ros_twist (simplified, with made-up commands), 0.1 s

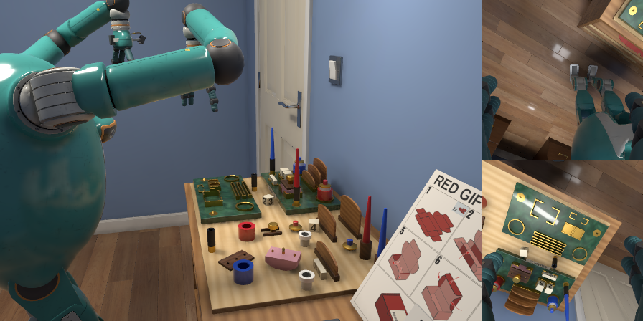R 429 -88 320, 0 0 -100, 0 100 0, 125, tips 0 -72 146, 12 71 147, -12 71 147. L 358 254 383, 0 -1 -100, 0 -100 1, 126, tips 0 75 145, 12 -74 147, -12 -74 147. Base. Camera -181 -1047 507, 59 75 -31, 78 -62 -3

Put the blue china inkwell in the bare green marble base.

right_twist: {linear: {x: -0.077, y: -0.183, z: -0.043}, angular: {x: 0.00, y: 0.00, z: 0.00}}
right_gripper: {position: 0.107}
right_thumb: {thumb_x: 0.000, thumb_y: 0.017, thumb_z: -0.003}
right_index: {index_x: 0.000, index_y: -0.019, index_z: -0.003}
right_middle: {middle_x: 0.000, middle_y: -0.019, middle_z: -0.003}
left_twist: {linear: {x: 0.000, y: 0.000, z: 0.000}, angular: {x: 0.00, y: 0.00, z: 0.00}}
left_gripper: {position: 0.126}
left_thumb: {thumb_x: 0.000, thumb_y: 0.000, thumb_z: 0.000}
left_index: {index_x: 0.000, index_y: 0.000, index_z: 0.000}
left_middle: {middle_x: 0.000, middle_y: 0.000, middle_z: 0.000}
cmd_vel: {linear: {x: 0.000, y: 0.000}, angular: {z: 0.00}}
